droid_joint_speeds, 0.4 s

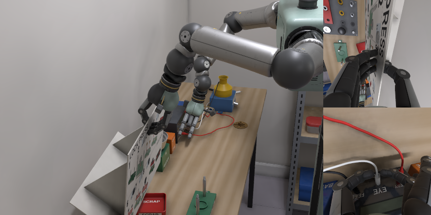R joints 66 52 -104 105 -44 -27 54, 483 -219 29, 25 13 -96, 17 97 18, 13, tips 0 -16 128, 23 98 133, 0 14 130, -23 93 137. L joints 138 73 -126 111 -74 4 -61, 550 420 399, 41 -5 -91, 90 -11 41, 0, tips 0 9 144, 23 -7 146, 0 -7 146, -23 -7 146. Torso joints 849. Base. Camera 336 1607 1056, 13 -89 -44, -99 -13 -4

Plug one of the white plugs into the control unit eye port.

[0.00, 0.08, 0.01, 0.19, 0.03, -0.18, 0.03, 0.85, 0.000, 0.004, 0.001, 0.000, 0.008, -0.006, 0.000, -0.003, 0.003, 0.000, 0.017, -0.013, 0.00, 0.00, 0.00, 0.00, 0.00, 0.00, 0.00, 1.00, 0.000, 0.000, 0.000, 0.000, 0.000, 0.000, 0.000, 0.000, 0.000, 0.000, 0.000, 0.000, 0.000, -0.001, 0.000, 0.000]
